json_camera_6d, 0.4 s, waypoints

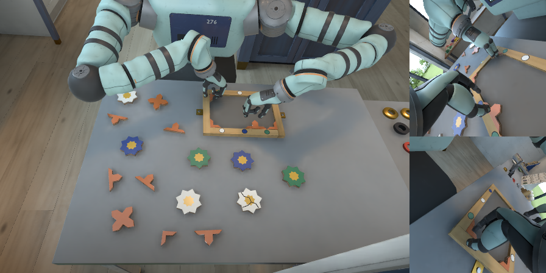R 22 -140 817, -26 54 80, 96 16 21, 11, tips 13 22 104, 13 55 105, 6 37 62. L 149 -67 736, -7 56 83, 100 5 6, 18, tips 12 -17 105, 12 -61 106, 6 -36 62. Base. Camera 1482, 7 -56 -83
{"right": {"position": [0.022, -0.140, 0.817], "rotation": [0.010, -0.827, 0.563, 0.965, 0.156, 0.213], "gripper": 0.011, "thumb": [0.013, 0.022, 0.104], "index": [0.013, 0.055, 0.105], "middle": [0.006, 0.037, 0.062]}, "left": {"position": [0.149, -0.067, 0.736], "rotation": [0.010, -0.827, 0.562, 0.997, 0.050, 0.056], "gripper": 0.018, "thumb": [0.012, -0.017, 0.105], "index": [0.012, -0.061, 0.106], "middle": [0.006, -0.036, 0.062]}, "base": [0.000, 0.000, 0.000]}

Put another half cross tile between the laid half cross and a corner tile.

{"right": {"position": [0.021, -0.144, 0.809], "rotation": [0.013, -0.831, 0.557, 0.965, 0.156, 0.211], "gripper": 0.015, "thumb": [0.013, 0.019, 0.104], "index": [0.013, 0.060, 0.105], "middle": [0.006, 0.037, 0.062]}, "left": {"position": [0.149, -0.068, 0.736], "rotation": [0.009, -0.828, 0.560, 0.997, 0.050, 0.058], "gripper": 0.019, "thumb": [0.012, -0.017, 0.105], "index": [0.012, -0.061, 0.106], "middle": [0.006, -0.036, 0.062]}, "base": [0.000, 0.000, 0.000]}
